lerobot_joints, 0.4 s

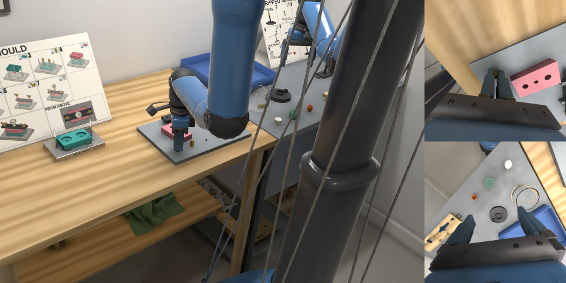R joints 15 12 99 0 -111 2, 486 -325 198, 0 0 -100, 30 96 0, 94. L joints -6 -12 97 0 -84 -106, 353 187 36, 0 0 -100, 93 -37 0, 11. Torso joints 845. Base. Camera -693 681 844, 71 -42 -56, -45 -89 10
{"right_j1.pos": 15.2, "right_j2.pos": 11.8, "right_j3.pos": 99.3, "right_j4.pos": 0.3, "right_j5.pos": -111.1, "right_j6.pos": 2.1, "right_grip.pos": 100, "left_j1.pos": -6.0, "left_j2.pos": -11.9, "left_j3.pos": 96.5, "left_j4.pos": -0.1, "left_j5.pos": -84.4, "left_j6.pos": -105.9, "left_grip.pos": 11, "t1.pos": 845.0, "forward.pos": 0.0, "left.pos": 0.0, "turn_left.pos": 0.0}

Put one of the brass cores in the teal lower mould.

{"right_j1.pos": 15.1, "right_j2.pos": 11.9, "right_j3.pos": 99.2, "right_j4.pos": 0.2, "right_j5.pos": -111.1, "right_j6.pos": 2.2, "right_grip.pos": 100, "left_j1.pos": -0.4, "left_j2.pos": -11.0, "left_j3.pos": 102.2, "left_j4.pos": 0.0, "left_j5.pos": -91.0, "left_j6.pos": -111.6, "left_grip.pos": 0, "t1.pos": 845.0, "forward.pos": 0.0, "left.pos": -0.1, "turn_left.pos": 0.0}
